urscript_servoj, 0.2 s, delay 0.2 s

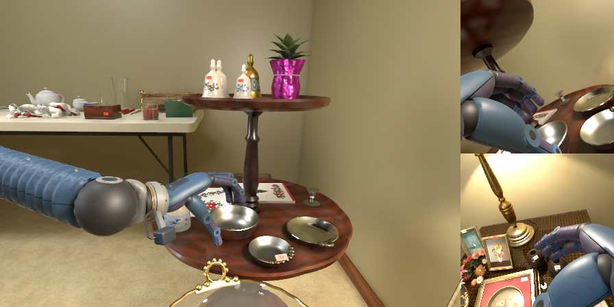R joints 46 23 -31 136 32 -87 95, 609 23 258, 11 82 -56, 96 -23 -15, 116, tips 15 -27 139, 23 111 142, 6 111 142, -11 111 137. L joints -17 64 13 124 -20 -63 100, 611 664 82, 61 33 -72, -47 -58 -66, 81, tips 15 7 144, 23 -89 142, 6 -88 142, -10 -82 138. Torso joints 169. Camera 596 189 344, 4 97 -25, 100 -3 1
servoj([0.7976, 0.3968, -0.5381, 2.3779, 0.5668, -1.5198, 1.6552]) # right
rq_move(0) # right
set_thumb([0.015, -0.027, 0.139]) # right
set_index([0.023, 0.111, 0.142]) # right
set_middle([0.006, 0.111, 0.142]) # right
set_ring([-0.011, 0.111, 0.137]) # right
servoj([-0.3047, 1.1210, 0.2328, 2.1673, -0.3417, -1.1051, 1.7497]) # left
rq_move(77) # left
set_thumb([0.015, 0.007, 0.144]) # left
set_index([0.023, -0.089, 0.142]) # left
set_middle([0.006, -0.088, 0.142]) # left
set_ring([-0.010, -0.082, 0.138]) # left
set_torso([0.169])

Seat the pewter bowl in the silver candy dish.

servoj([0.7994, 0.3957, -0.5390, 2.3771, 0.5667, -1.5210, 1.6552]) # right
servoj([-0.4869, 0.9405, 0.4647, 2.1606, -0.3893, -0.7575, 1.8887]) # left
rq_move(131) # left
set_thumb([0.015, -0.002, 0.144]) # left
set_index([0.023, -0.071, 0.142]) # left
set_middle([0.006, -0.071, 0.142]) # left
set_ring([-0.010, -0.064, 0.138]) # left
